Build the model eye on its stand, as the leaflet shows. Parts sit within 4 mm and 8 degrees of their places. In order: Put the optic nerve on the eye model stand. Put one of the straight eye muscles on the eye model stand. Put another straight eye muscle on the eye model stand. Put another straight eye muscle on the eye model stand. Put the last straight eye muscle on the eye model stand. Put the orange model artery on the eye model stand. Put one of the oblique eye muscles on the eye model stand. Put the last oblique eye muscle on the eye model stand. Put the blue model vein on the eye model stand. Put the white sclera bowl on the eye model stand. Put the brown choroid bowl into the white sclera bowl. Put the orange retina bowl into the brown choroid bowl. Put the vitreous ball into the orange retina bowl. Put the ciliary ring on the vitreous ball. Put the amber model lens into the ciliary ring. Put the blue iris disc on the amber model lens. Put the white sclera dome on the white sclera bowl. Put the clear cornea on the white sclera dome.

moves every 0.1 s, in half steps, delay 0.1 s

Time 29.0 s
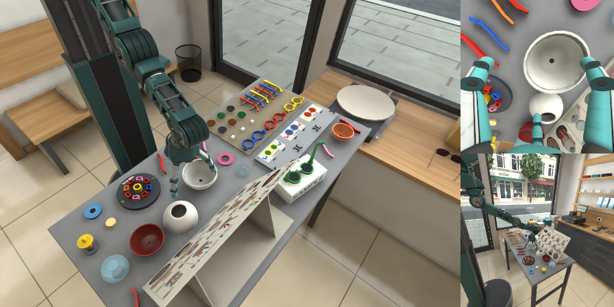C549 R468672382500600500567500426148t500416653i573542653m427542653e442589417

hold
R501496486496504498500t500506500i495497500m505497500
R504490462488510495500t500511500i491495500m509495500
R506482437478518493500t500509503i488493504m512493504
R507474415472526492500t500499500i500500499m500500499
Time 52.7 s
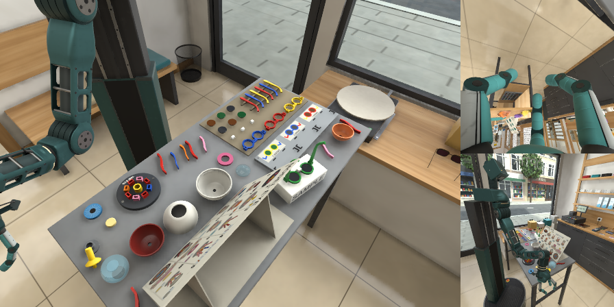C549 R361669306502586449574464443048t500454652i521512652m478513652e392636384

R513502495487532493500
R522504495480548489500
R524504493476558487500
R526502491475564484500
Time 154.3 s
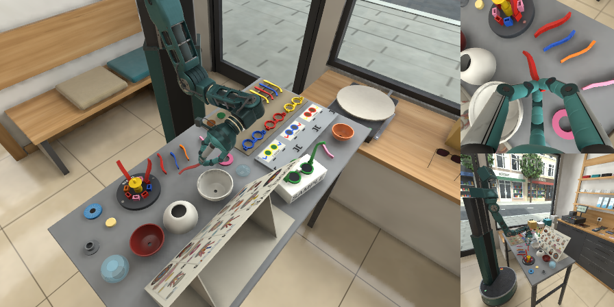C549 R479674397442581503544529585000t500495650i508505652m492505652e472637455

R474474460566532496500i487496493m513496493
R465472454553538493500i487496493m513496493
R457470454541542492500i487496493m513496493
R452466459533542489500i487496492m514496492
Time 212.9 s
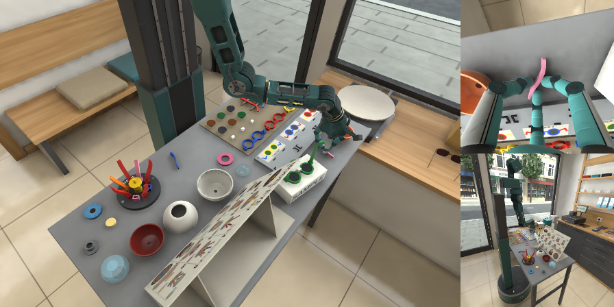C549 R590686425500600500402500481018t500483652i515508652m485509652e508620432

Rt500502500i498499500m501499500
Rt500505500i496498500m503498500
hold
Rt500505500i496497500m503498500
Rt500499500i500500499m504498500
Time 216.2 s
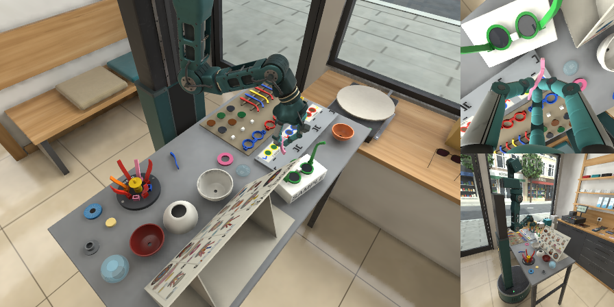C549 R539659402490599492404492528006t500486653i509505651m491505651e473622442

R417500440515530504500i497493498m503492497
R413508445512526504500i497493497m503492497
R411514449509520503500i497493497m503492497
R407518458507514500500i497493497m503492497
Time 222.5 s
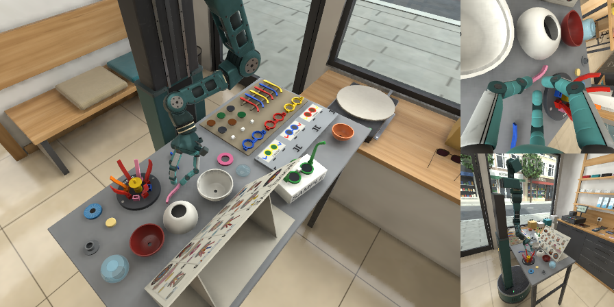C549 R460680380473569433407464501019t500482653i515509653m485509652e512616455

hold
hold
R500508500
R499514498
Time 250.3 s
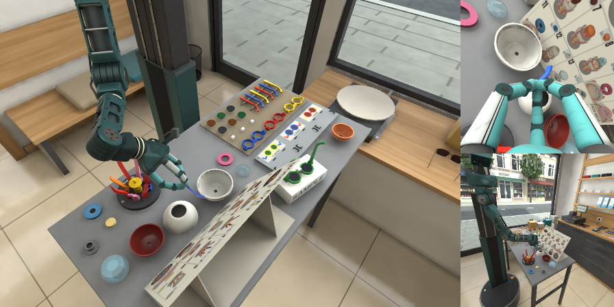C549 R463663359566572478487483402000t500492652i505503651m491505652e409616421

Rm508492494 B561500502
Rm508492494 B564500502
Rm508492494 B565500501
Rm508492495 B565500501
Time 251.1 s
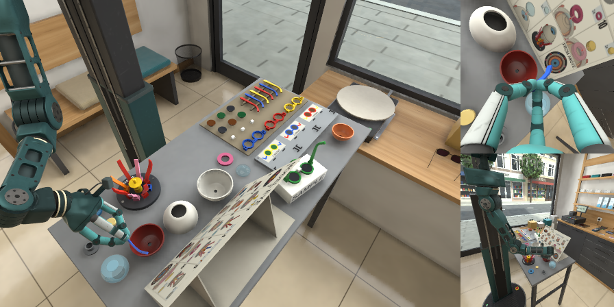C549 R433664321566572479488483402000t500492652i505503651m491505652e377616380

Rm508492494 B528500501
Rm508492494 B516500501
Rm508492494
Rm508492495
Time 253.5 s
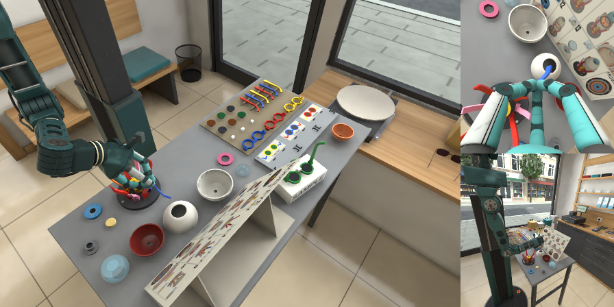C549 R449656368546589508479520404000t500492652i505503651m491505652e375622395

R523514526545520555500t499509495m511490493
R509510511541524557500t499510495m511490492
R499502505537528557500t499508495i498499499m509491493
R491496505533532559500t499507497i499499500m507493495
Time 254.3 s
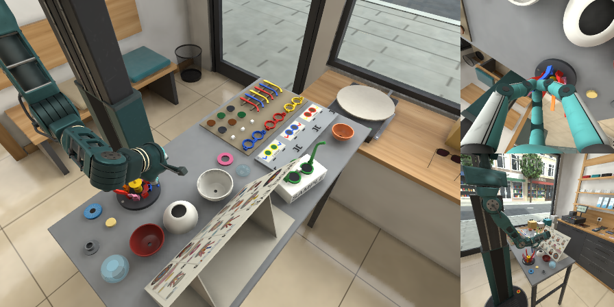C549 R446657372479585549422515440000t500492652i505503651m491505652e395612379

R489504504510526543500m508492495
R491516505505518532500m508492494
R493522504503512521500m508492494
R497514502501506509500m508492494
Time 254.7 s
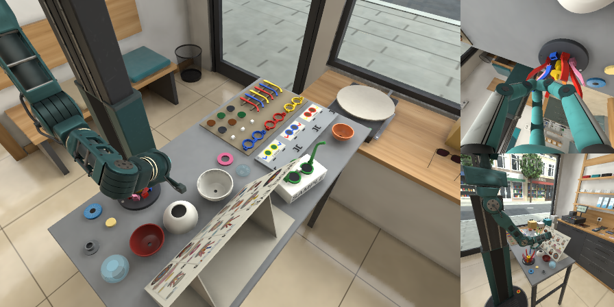C549 R444659373468577555413500450000t500492652i505503651m491505652e398610377

Rm508492495
Rm508492495
Rm508492494
R500504500m508492494
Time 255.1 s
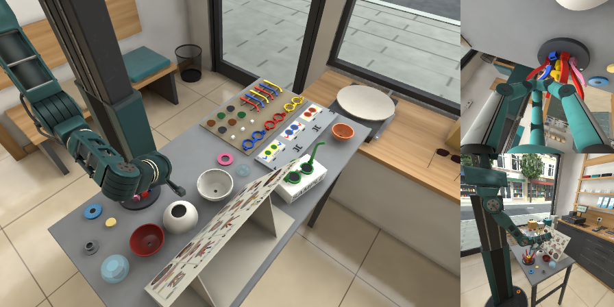C549 R444660373468577555413500451000t500492652i505503651m491505652e398610377

R502516499m508492494
R502524499m508492494
R502524499m508492495
R500520500m508492495
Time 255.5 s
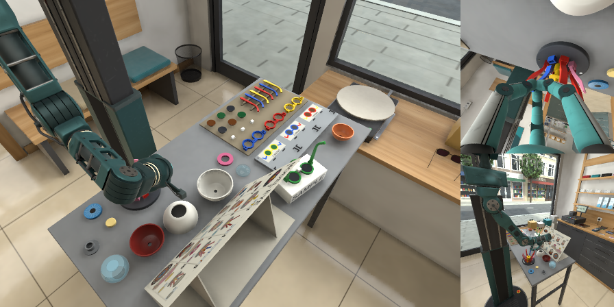C549 R444664373468577555413500451000t500492652i505503651m491505652e399609377

R500516500m508492495
R500512500m508492494
R500510500m508492494
R500510500m508492494
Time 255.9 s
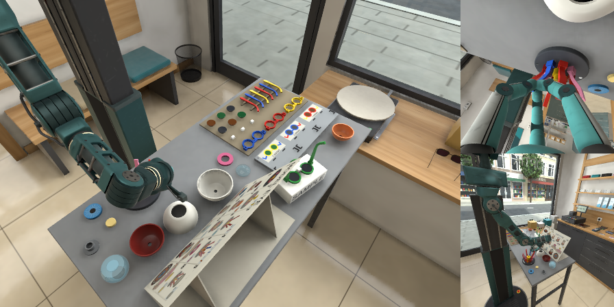C549 R444667373468577555413500451000t500492652i505503651m491505652e399609376

R500510500i499499499m508492494
R500510500m508492495
R500510500m508492495
R500508500m508492494
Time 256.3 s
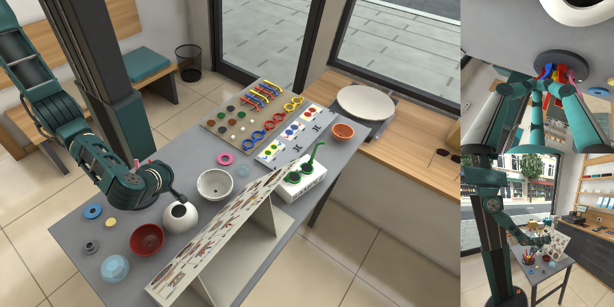C549 R444670373468577555413500451000t500492652i505503651m491505652e400608376

R500506500m508492494
Rm508492494
R500500500m508492494
Rm508492494
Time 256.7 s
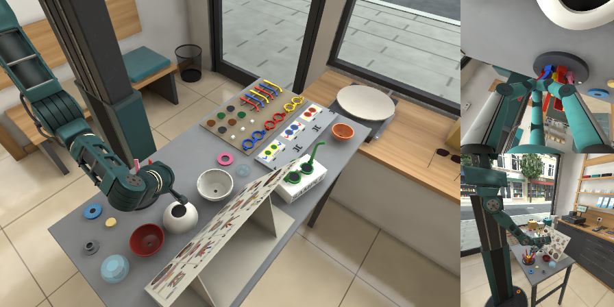C549 R444670373468577555413500451000t500492652i505503651m491505652e400608376

Rt500504498m505495497
Rt500501500i499500500m501499500
Rt500499500i501500500m499500500
Rt500499500i502501500m499501500
Rt500498499i503502500m499501499
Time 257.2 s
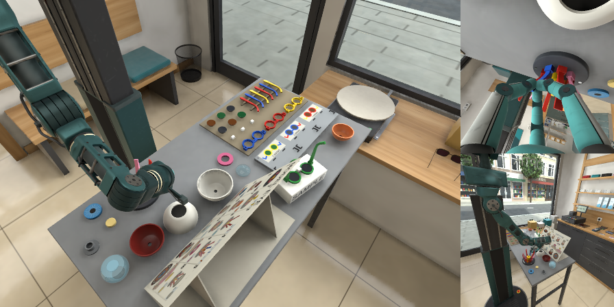C549 R444670373468577555413500451002t500490652i505503651m490506653e400608376

Rt500498499i503502500m498501499
Rt500496499i503502500m497502499
Rt500497500i504502500m498501500
Ri504502501
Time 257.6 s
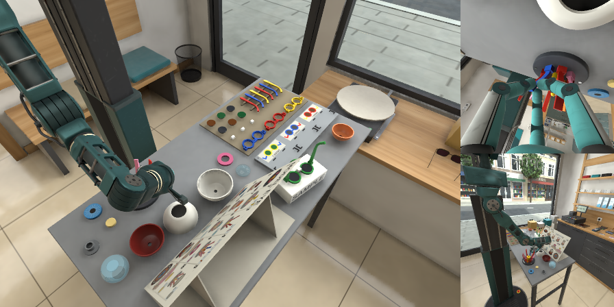C549 R444670373468577555413500451008t500487651i508505651m488507651e400608376

Rt500499501i504502501m500500501
Rt500499501m500500501
Ri502501501
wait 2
R503492493t500495500i504502500m496502500
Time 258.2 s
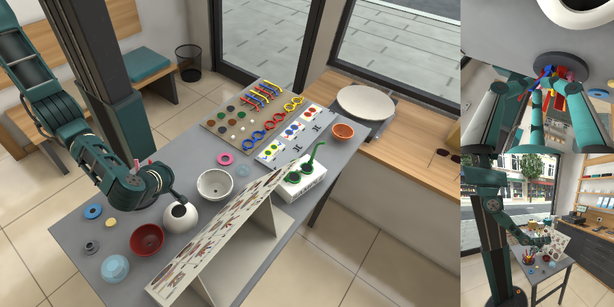C549 R444670373468577555413500451014t500485653i513508652m487508653e400608376

R508484486t500490500i509505500m491505500
R513472476t500485500i513507500m487507500
R524464469497498499500t500484500i515509500m485509500
R549466477490492492500t500483500i516509500m484509500
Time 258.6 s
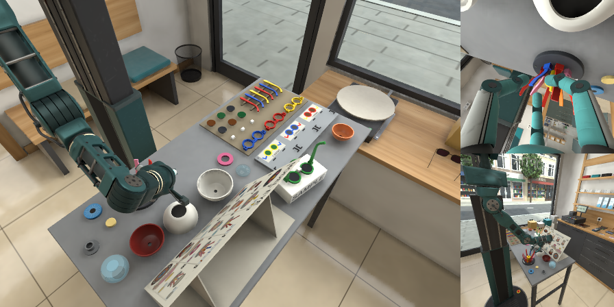C549 R447665369468578554413500450042t500470653i525514652m475514653e403605372

R578474490480484482500t500483500i516509500m484509500
R597490509470476474500t500482500i516509500m484509500
R604504526465472470500t500483500i516509500m484509500
R607510534463472466500t500483500i516509500m484509500
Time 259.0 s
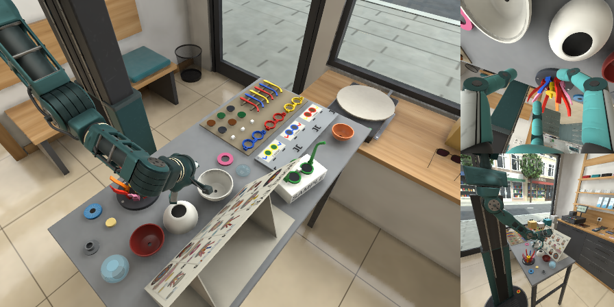C549 R467663369476591533423503437087t500447653i544526653m456526653e413600375

R601512532462474464500t500483500i516509500m484509500
R589514531464476468500t500485500i514508500m486508500
R574518526469480472500
R550526517479486480500m495503499
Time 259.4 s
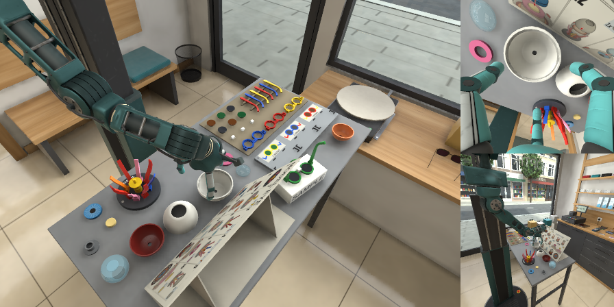C549 R487666375494600505436501423126t500428653i562536653m438536653e419599384

R527532510488492488500
R512522504496496493500
hold
hold
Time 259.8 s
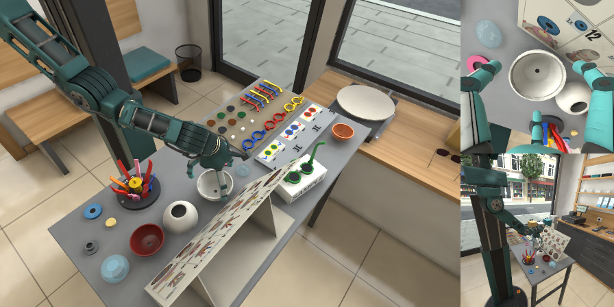C549 R491670376500600500439500421130t500427653i563536653m436537652e420598386

hold
R498510501
R498520501
R500524500
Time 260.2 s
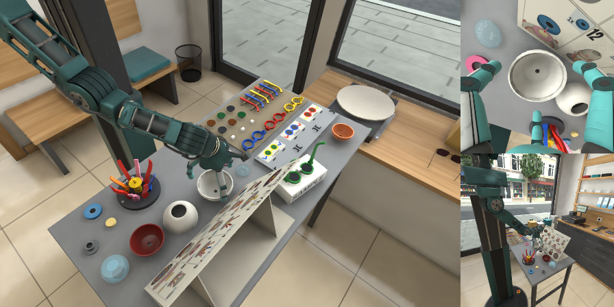C549 R490672376500600500439500421130t500427653i563536653m436537652e420598386

R499520498
R499518498
R500514500
R500508500
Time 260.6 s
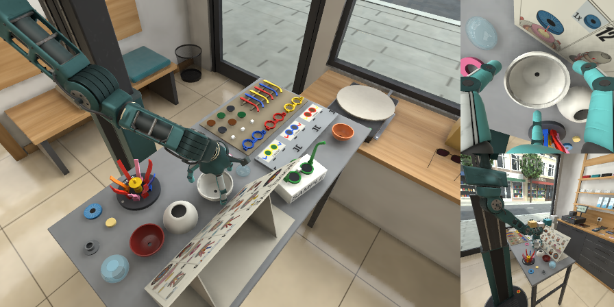C549 R490677376500600500439500421130t500427653i563536653m436537652e422596385

R500506500
hold
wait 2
Rt500506499i496498499m505497500
hold
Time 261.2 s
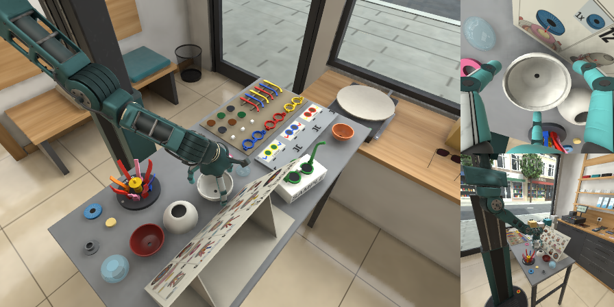C549 R491677376500600500439500421129t500427653i563536653m436537652e423596385

Rt500504500i496498500m505497500
Rt500501500i495497500m505497500
Rt500501500i495497500m505497500
Rt500502500i495497500m505497500
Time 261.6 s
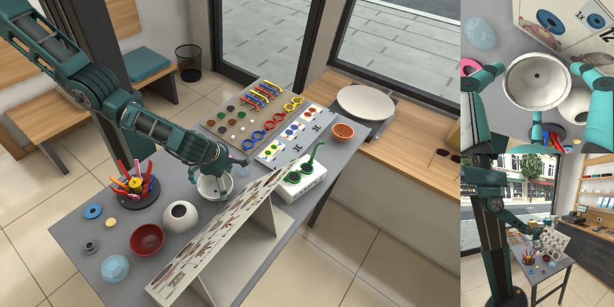C549 R491677376500600500439500421116t500433652i557533652m443533652e423596385

Rt500503500i495497500m505497500
Rt500504500i499499500m501499500
Rt500502500
Rt500503501i493496501m507496501
Rt500508501i486492501m514492501
Rt500512501i482490500m518490500
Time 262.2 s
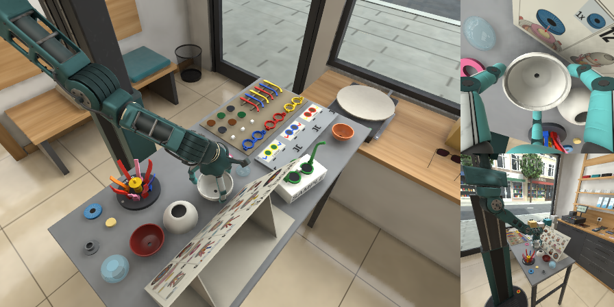C549 R491677376500600500439500421108t500436653i553530653m447531653e423596385

hold
hold
R501488502t500511500
R500476500497496499500
R496468493487480494500
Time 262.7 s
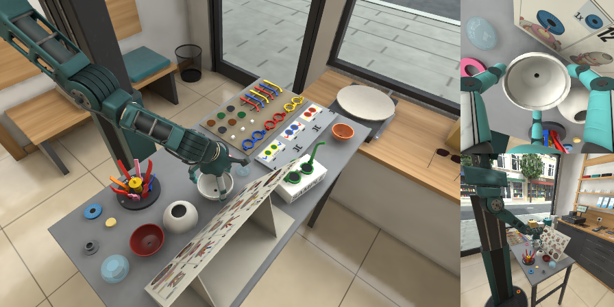C549 R491675376500600500440500420107t500436653i553530653m447531653e421597385

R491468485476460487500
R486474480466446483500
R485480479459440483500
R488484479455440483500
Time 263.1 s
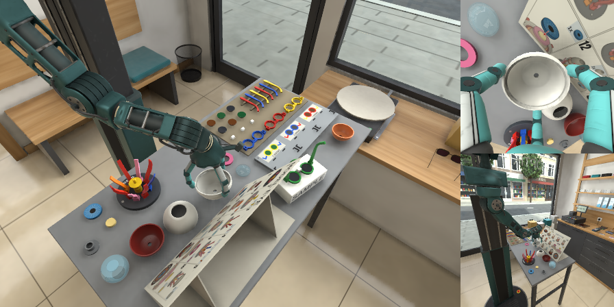C549 R489669371516596479471484406107t500435653i551530653m447531653e413606390

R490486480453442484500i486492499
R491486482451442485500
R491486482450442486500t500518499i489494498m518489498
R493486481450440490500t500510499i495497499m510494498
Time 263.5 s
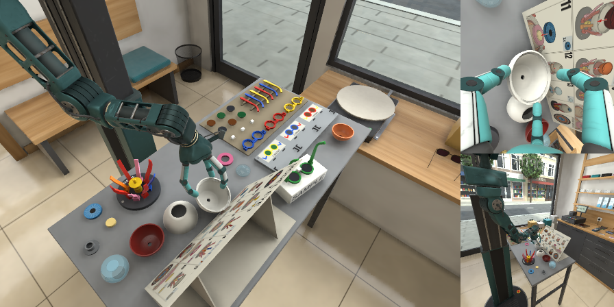C549 R487665367541582459508452413077t500447653i537521652m461522652e403613396

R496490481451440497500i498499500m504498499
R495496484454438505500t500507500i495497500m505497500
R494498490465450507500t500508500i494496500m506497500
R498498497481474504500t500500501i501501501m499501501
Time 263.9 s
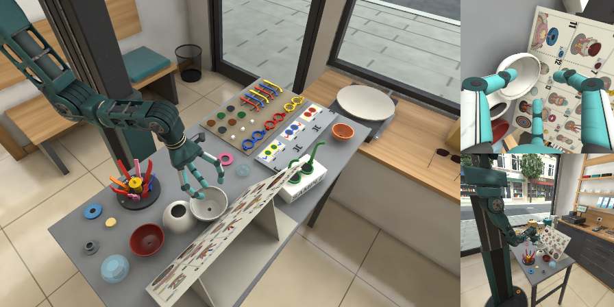C549 R486663363559568456541428443060t500457652i531518651m469518651e397616398

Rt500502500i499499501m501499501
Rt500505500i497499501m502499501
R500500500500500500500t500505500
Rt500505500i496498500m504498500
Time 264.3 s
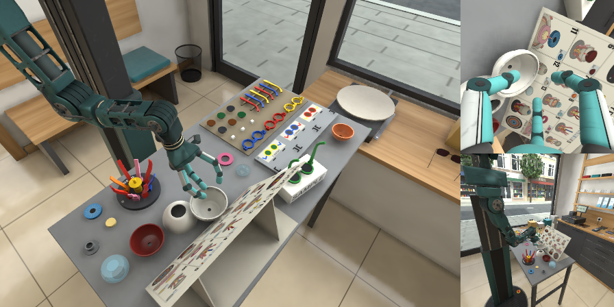C549 R487663363560567457543427447054t500461652i528516652m471517652e397616398

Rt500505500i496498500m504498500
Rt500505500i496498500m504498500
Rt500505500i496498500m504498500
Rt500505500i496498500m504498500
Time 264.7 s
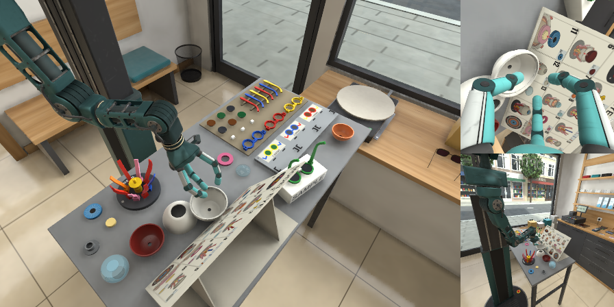C549 R486663363560567457543427447044t500467652i525514652m475515652e396616398

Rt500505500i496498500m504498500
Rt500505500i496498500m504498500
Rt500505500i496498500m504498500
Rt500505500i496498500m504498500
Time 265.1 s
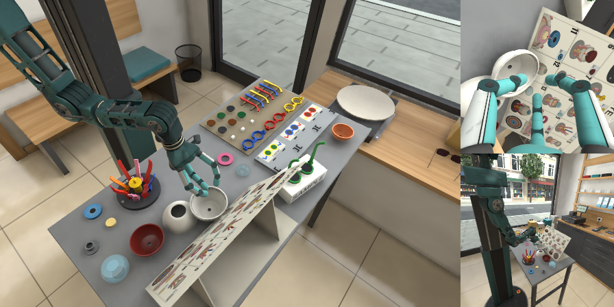C549 R486663363560567457543427447031t500474652i520511652m480512652e397616398

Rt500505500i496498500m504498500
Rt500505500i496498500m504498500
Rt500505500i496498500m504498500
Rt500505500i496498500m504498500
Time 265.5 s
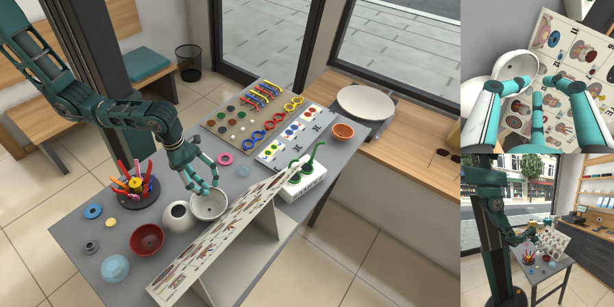C549 R486663363560567457543427447022t500480652i516509652m484509652e397616398

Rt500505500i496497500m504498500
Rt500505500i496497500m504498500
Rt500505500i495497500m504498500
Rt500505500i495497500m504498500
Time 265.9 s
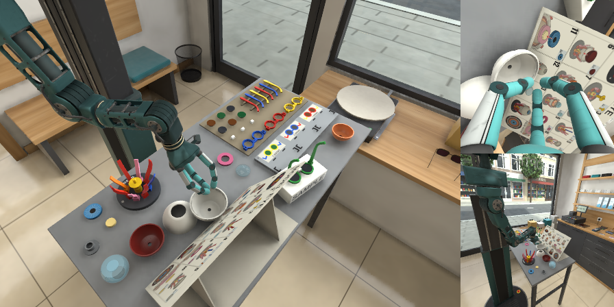C549 R486663363560567457543427447010t500486653i511506653m488507652e397616398

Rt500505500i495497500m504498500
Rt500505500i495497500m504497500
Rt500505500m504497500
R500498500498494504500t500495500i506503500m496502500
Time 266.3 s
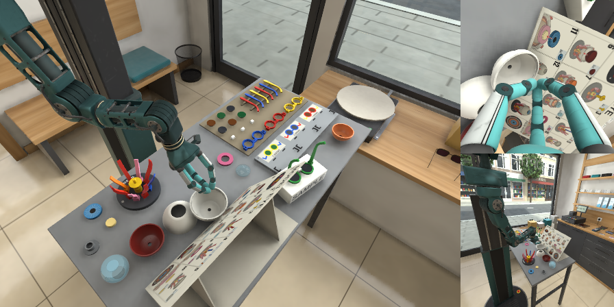C549 R486663363560567457543427447001t500491653i507504654m492505653e397616398

R500492500494480513500t500488500i511506499m490506500
R502488499491466524500t500483499i515509499m486508499
R503488498487454533500t500482500i517510500m484509500
R505490497484444540500t500483500i517510500m484509500
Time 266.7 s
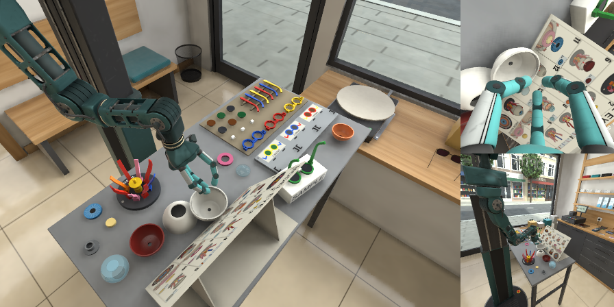C549 R487662363558574466565433464033t500474653i521512653m479512652e402614396

R506494499483440545500t500483500i516510500m484510500
R504496500483438545500t500483500i516509500m484509500
R503496501484434540500t500483500i516509500m484509500
R501498497486430534500t500483500i516509500m484509500
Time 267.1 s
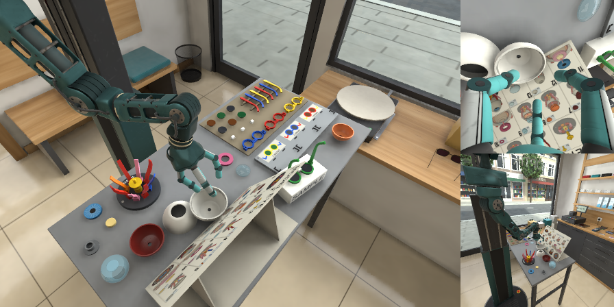C549 R487661363543588482590459515083t500449653i543525653m458525653e414606394

R497500495488428531500t500482500i516509500m483510500
R496502493489428528500t500482500i516509500m484510500
R499504494488426523500t500486499i513508499m487508499
R500506493488426523500
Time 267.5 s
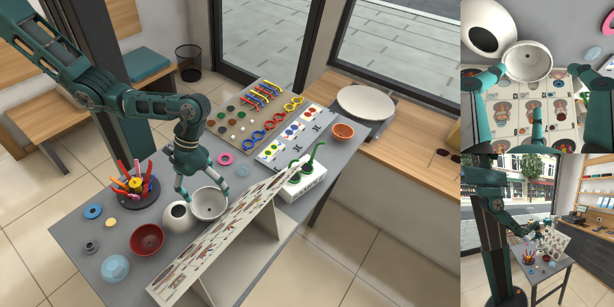C549 R486662362532595495574479564125t500429653i561535653m439535653e418603394

R499508491490424522500
R501510490491424524500t500499500
R500512488491426524500
R503514489493430523500
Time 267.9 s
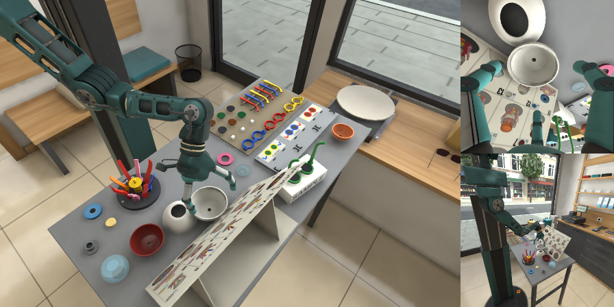C549 R486664360515599502531494595129t500427652i563536652m437536652e420601393

R504516491493436523500
R504518495494448520500
R502526499495466515500
R502526499496480509500
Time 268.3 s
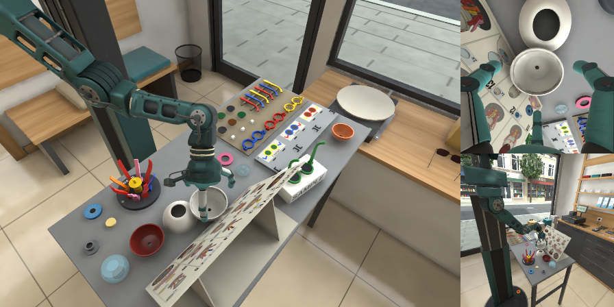C549 R487669359500600500498500600129t500427652i563536652m437536652e423598393

R500514500
hold
hold
R500510500
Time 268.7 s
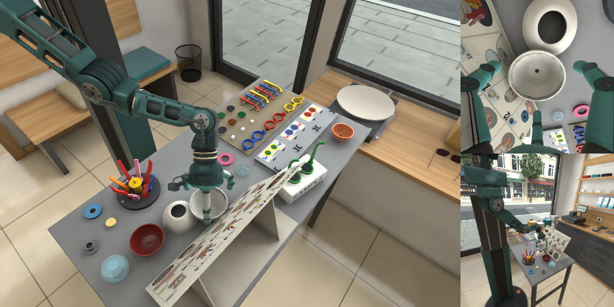C549 R487670359500600500496500600129t500427652i563536652m437536652e424597393

R502522499
R502524499
R500520500
R500516500
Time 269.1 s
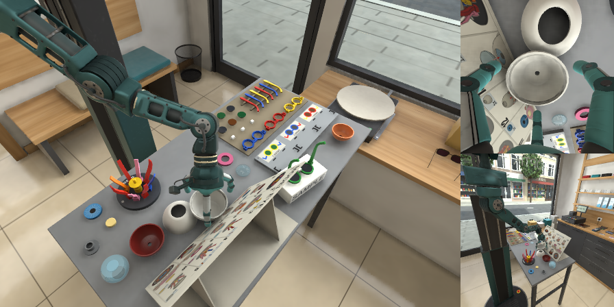C549 R487675359500600500496500600129t500427652i563536652m437536652e426594392

R500514500
R498510501
R500506500
hold
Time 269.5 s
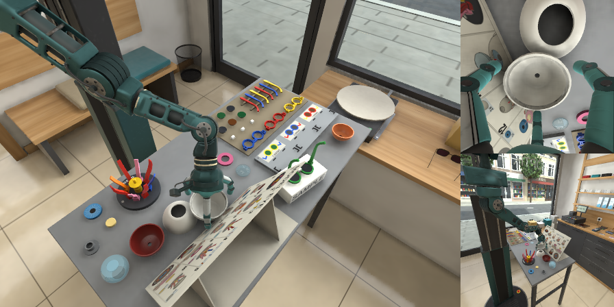C549 R487677359500600500496500600129t500427652i563536652m437536652e428592392

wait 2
Rt500504500i497498500m503498500
Rt500506500i495497500m505497500
Ri495497500m505497500
Ri495497500m505497500
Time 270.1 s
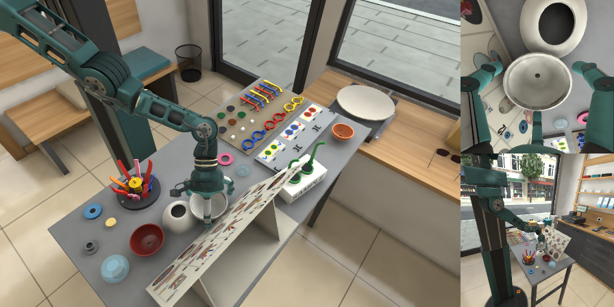C549 R487677359500600500496500600121t500432652i560534652m440534652e428592392

Ri495497500m506497500
Rt500502500i495497500m506497500
Rt500503500i495497500m506497500
Rt500504500i499499500m501499500
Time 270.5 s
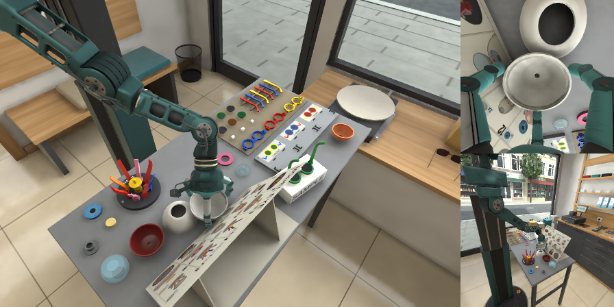C549 R487677359500600500496500600111t500436652i555532652m445531652e428592392

Rt500504500
Rt500501500
Rt500503501i492495501m508495501
Rt500508501i486492501m514492501
Rt500512500i482490500m518490500
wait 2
Rm518490499
hold
R498498501
R500488500
